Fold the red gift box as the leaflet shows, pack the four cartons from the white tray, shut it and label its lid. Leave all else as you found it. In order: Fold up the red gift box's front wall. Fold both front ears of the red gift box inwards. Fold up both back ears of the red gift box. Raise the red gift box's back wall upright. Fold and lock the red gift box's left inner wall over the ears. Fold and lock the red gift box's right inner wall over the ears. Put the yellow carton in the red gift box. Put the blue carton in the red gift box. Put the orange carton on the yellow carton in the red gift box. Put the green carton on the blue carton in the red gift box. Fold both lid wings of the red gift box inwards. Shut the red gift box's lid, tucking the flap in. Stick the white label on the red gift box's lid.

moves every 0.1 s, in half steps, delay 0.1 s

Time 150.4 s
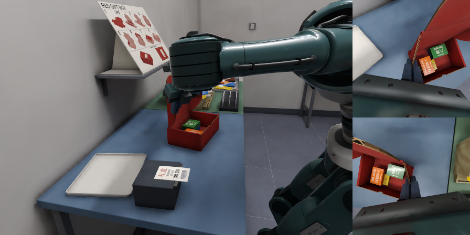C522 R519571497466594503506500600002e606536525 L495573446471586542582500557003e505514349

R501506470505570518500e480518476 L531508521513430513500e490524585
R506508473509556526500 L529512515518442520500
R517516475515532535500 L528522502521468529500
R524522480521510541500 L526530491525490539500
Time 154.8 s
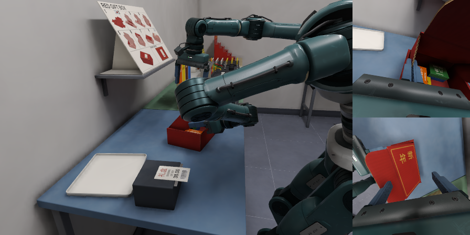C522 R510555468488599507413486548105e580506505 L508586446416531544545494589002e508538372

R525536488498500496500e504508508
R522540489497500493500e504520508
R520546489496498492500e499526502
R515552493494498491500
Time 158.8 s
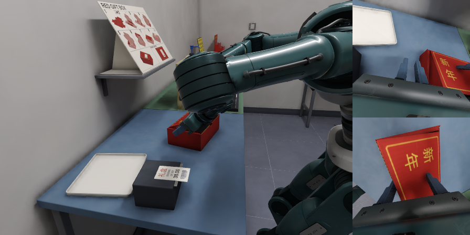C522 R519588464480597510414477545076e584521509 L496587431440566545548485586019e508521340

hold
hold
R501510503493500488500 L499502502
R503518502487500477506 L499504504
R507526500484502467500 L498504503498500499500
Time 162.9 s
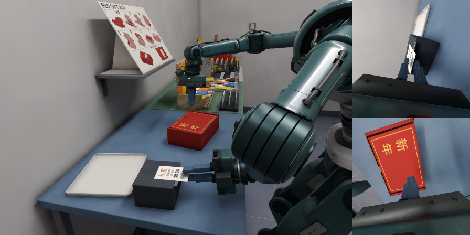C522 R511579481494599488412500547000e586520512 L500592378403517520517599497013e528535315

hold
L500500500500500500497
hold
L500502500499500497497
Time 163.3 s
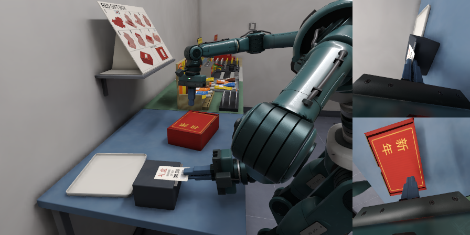C522 R511579481494599488412500547000e586520512 L500592378403517520516599497001e527535315

hold
hold
L501494498498502499500
L503484499
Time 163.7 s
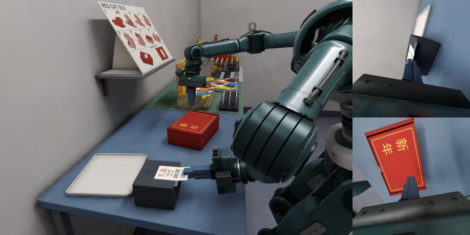C522 R511579481493599488412500547000e586520512 L500592378403517520517599497000e528535315

L511468502
L519462511
L528468541
L531482575
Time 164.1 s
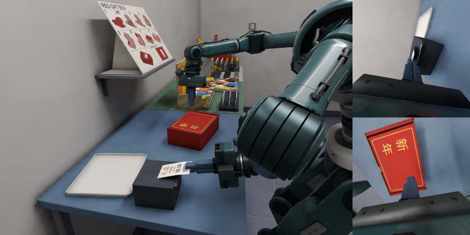C522 R511579481494599488412500547000e586520512 L502586378404518520517598496000e528532313

L518492595500502500500e465562573
L502496600500504500500
L492498601500508500500
L488502599500510500500
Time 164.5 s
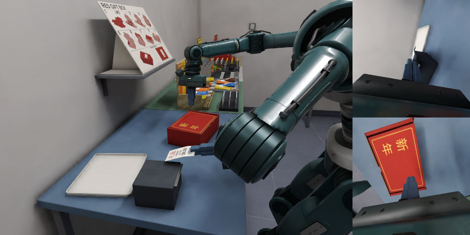C522 R511579481494599488412500547000e586520512 L506584396404518522517598496000e522543326

L487502600500512500500
L489502601500512500500e479522570
L494500600500512500500e482520572
L503502599500512500500e489522573
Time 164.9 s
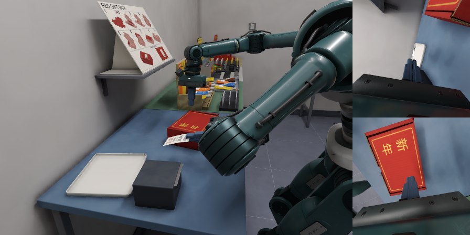C522 R511579481494599488412500547000e586520512 L503584417406517529517598495000e518550341

L519504596501512498500e495526574
L532504595500512500500e500528578
L542504591500512500500e507528578
L546504589500512500500e511526576
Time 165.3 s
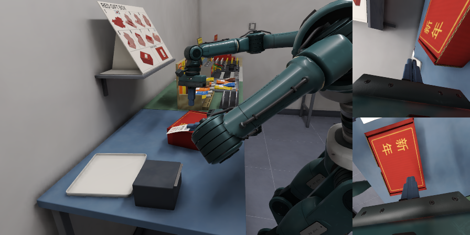C522 R511579481494599488412500547000e586520512 L507585438409517537516598493000e517555357

L547504588501512498500e516524576
L546504589500512500500e519520576
L545504586500510500500e525518577
L543504583500506500500e529518575
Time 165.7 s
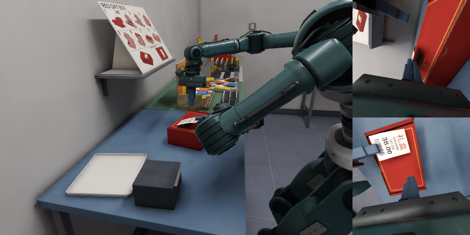C522 R511579481494599488412500547000e586520512 L516585457412517544515598492000e520560373

L535504563e525514559
L523502540
L509500518
hold
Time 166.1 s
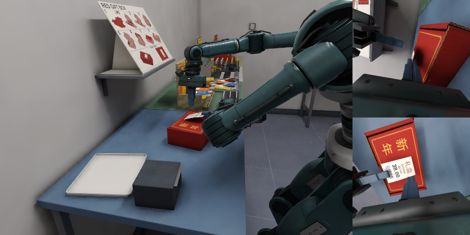C522 R511579481494599488412500547000e586520512 L523586470413517546515599492000e526563386

L500500500
hold
R500502500 L500502500
R498514496 L501508503
R497530491500498500500 L499512504
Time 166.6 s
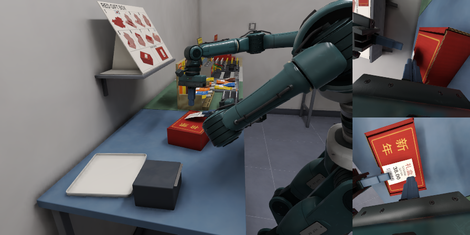C522 R511579481493599488412500547000e586520512 L524586471413517547515598492000e526564387

R491548482 L499514504
R488558475 L499512502
R490552479 L500508500
R496536492 L501504498
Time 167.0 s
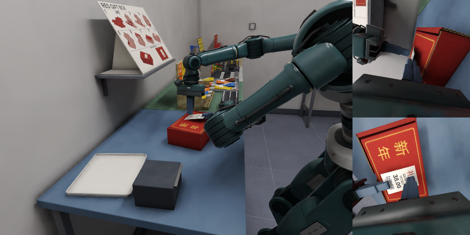C522 R509589477494599488411500546000e584525508 L524589472413517547515599492000e527564387

R500522500
R501518503 L502500501500502500512
R501518503 L502496501
L503494499
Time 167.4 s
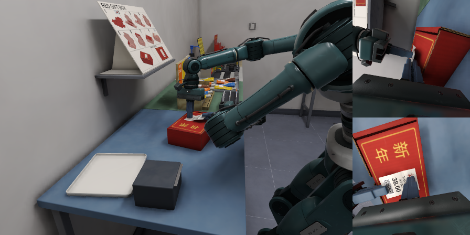C522 R509591477493599488411499546000e583527507 L524589472413517547515599492008e527565387

L508494496
L516496491
L525496485
R502516501 L526494479498500499500
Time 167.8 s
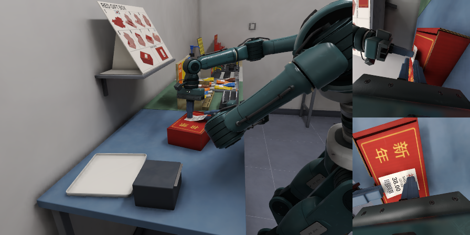C522 R509591477493599488411499546000e583528507 L527588470414517547515599492012e527565387

R503506502 L502486458496504492500e476488464
R509494497498500499520e505490511 L469478435492510487500e449466426
R538488483e520486531 L447474425490512483500e440448401
R563488468 L442474429490512483500
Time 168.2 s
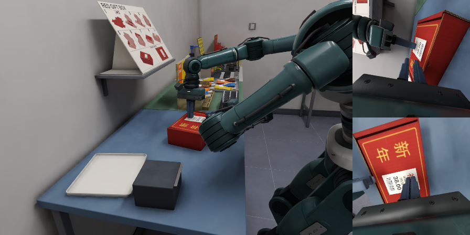C522 R510591476494599488411500546005e584527508 L525584460417525551521597487012e523563379

R551500475 L439474434489512485500
R522516489 L435476436487514484528
R505522496 L434476438490514483500
R501520498 L439478441491512484500e491418397
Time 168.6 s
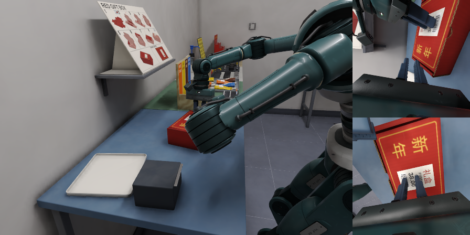C522 R519592472494599488411500546020e589527514 L512579446426539555531592476020e513549356

R501518498 L454484454491508489500
L469490471493506493500
L482496488
hold
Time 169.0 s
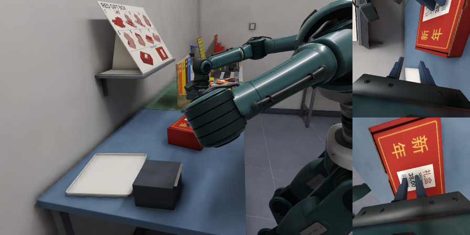C522 R519592472493599488411499546020e589527513 L504576437433547558535588469040e512535338

hold
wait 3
L496504502
hold
hold
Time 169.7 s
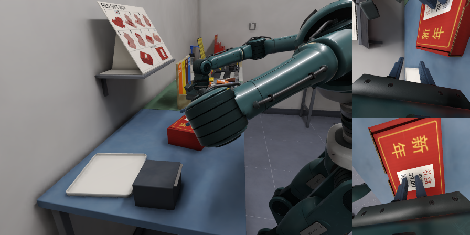C522 R519592472493599488411499546020e589527513 L503576437433547557535588469040e513535337

hold
R501498498499498497510
R503476502
R509444523
R517422546
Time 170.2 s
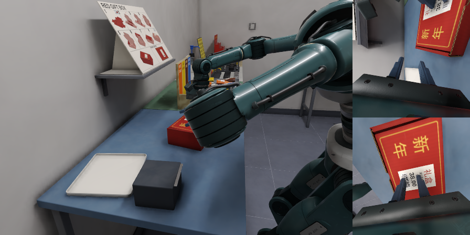C522 R519590472494599488411500546030e588526514 L503576437433547557536588469040e513535337

R526428569e542458545
R530448584e552466548 L500500500
R532464592e554478544
R532470587e553486539
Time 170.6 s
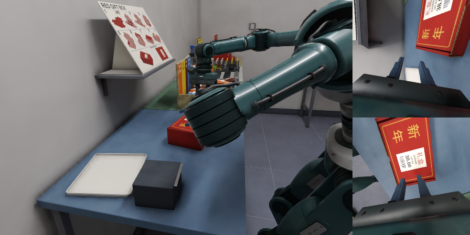C522 R524576485494599488411500546030e596518522 L503576437433547557535588469040e513535337

R524478567e540490527
R514484543500500500500e521494515
R505494521e508498506
Re503496502
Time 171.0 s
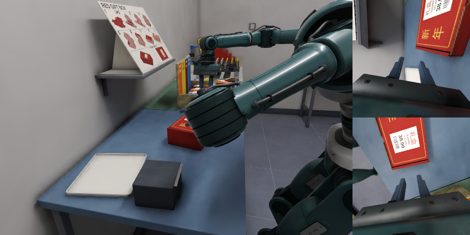C522 R529571499494599488411500546030e605516528 L503576437433547557535588469040e513535337

hold
hold
R500500500
hold
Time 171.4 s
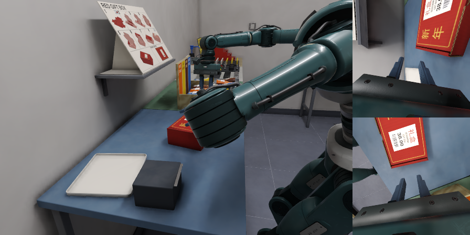C522 R529571500494599488411500546030e605516529 L503576437433547557535588469040e513535337

hold
hold
hold
hold
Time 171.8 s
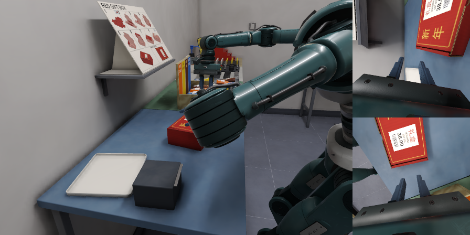C522 R529571500494599488411500546030e605516529 L503576437433547557535588469040e513535337

hold
hold
hold
hold
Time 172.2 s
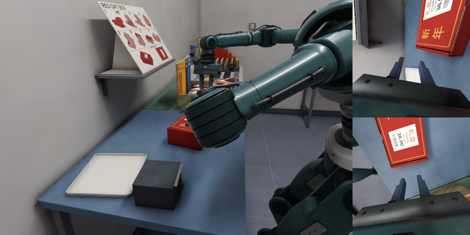C522 R529571500494599488411500546030e605516529 L503576437433547557535588469040e513535337

done
